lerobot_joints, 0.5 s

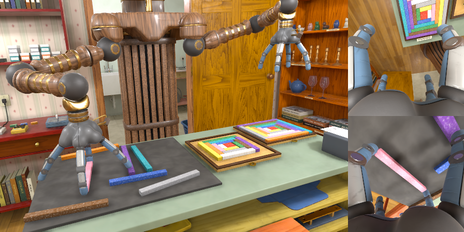R joints 62 79 -92 98 79 -90 41, 683 -400 34, 0 0 -100, 100 -9 0, 181, tips 0 -102 179, 134 0 167, 0 99 179, -134 0 167. L joints 97 103 -76 117 108 -96 148, 465 552 298, 0 0 -100, 57 -82 0, 195, tips 0 110 179, 110 0 179, 0 -110 179, -110 0 179. Torso joints 318. Camera 1461 -349 418, -91 30 -27, 32 95 -4
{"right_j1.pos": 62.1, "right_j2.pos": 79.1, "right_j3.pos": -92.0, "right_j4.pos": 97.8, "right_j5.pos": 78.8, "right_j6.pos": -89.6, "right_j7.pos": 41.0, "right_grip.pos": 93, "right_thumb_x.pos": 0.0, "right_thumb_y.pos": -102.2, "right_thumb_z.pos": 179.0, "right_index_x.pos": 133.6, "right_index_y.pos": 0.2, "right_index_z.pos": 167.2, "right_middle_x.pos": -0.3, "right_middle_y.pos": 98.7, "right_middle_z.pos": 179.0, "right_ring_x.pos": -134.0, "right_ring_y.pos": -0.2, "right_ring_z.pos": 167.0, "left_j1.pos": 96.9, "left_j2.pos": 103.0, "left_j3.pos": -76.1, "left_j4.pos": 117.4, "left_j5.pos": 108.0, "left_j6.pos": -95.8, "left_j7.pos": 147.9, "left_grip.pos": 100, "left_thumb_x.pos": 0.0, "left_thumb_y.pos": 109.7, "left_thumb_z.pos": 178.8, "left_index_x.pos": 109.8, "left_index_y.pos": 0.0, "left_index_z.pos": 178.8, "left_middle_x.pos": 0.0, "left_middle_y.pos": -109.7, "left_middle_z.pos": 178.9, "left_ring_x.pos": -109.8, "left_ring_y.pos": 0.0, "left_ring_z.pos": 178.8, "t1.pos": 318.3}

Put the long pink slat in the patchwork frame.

{"right_j1.pos": 59.8, "right_j2.pos": 81.0, "right_j3.pos": -89.4, "right_j4.pos": 99.3, "right_j5.pos": 81.1, "right_j6.pos": -92.1, "right_j7.pos": 39.9, "right_grip.pos": 85, "right_thumb_x.pos": 0.0, "right_thumb_y.pos": -97.9, "right_thumb_z.pos": 179.9, "right_index_x.pos": 127.6, "right_index_y.pos": 0.3, "right_index_z.pos": 171.2, "right_middle_x.pos": -0.3, "right_middle_y.pos": 91.8, "right_middle_z.pos": 180.0, "right_ring_x.pos": -126.7, "right_ring_y.pos": -0.3, "right_ring_z.pos": 171.2, "left_j1.pos": 96.8, "left_j2.pos": 103.0, "left_j3.pos": -76.1, "left_j4.pos": 117.3, "left_j5.pos": 108.0, "left_j6.pos": -95.8, "left_j7.pos": 147.9, "left_grip.pos": 100, "left_thumb_x.pos": 0.0, "left_thumb_y.pos": 109.7, "left_thumb_z.pos": 178.8, "left_index_x.pos": 109.8, "left_index_y.pos": 0.0, "left_index_z.pos": 178.8, "left_middle_x.pos": 0.0, "left_middle_y.pos": -109.7, "left_middle_z.pos": 178.9, "left_ring_x.pos": -109.8, "left_ring_y.pos": 0.0, "left_ring_z.pos": 178.8, "t1.pos": 318.3}
